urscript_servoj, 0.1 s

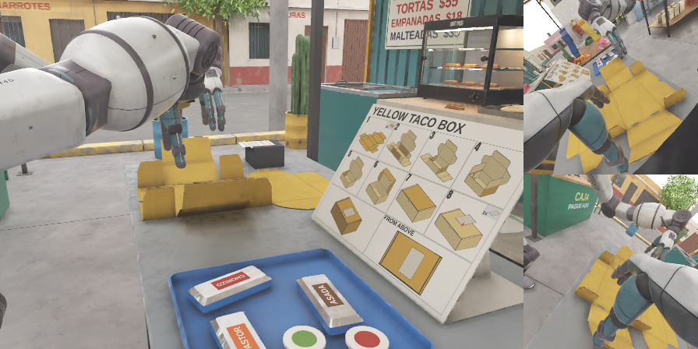R joints 69 56 -44 115 96 -74 -43, 587 -174 174, 1 5 -100, 1 100 5, 118, tips 22 -14 152, 30 128 154, 6 121 155. L joints 71 31 -27 87 83 -97 -56, 747 176 175, 0 -5 -100, 2 100 -5, 119, tips 21 14 152, 30 -130 153, 5 -130 154. Torso joints 460. Base. Camera 465 -1042 374, 33 90 -28, 94 -35 0
servoj([1.2082, 0.9722, -0.7732, 2.0130, 1.6792, -1.2954, -0.7444]) # right
rq_move(3) # right
set_thumb([0.022, -0.014, 0.152]) # right
set_index([0.030, 0.128, 0.154]) # right
set_middle([0.006, 0.121, 0.155]) # right
servoj([1.2442, 0.5440, -0.4796, 1.5217, 1.4462, -1.6881, -0.9748]) # left
rq_move(0) # left
set_thumb([0.021, 0.014, 0.152]) # left
set_index([0.030, -0.130, 0.153]) # left
set_middle([0.005, -0.130, 0.154]) # left
set_torso([0.460])
set_base([0.000, 0.000, 0.0000])

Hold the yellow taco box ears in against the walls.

rq_move(0) # right
set_index([0.030, 0.130, 0.154]) # right
set_middle([0.006, 0.130, 0.154]) # right
rq_move(1) # left
set_index([0.030, -0.129, 0.154]) # left
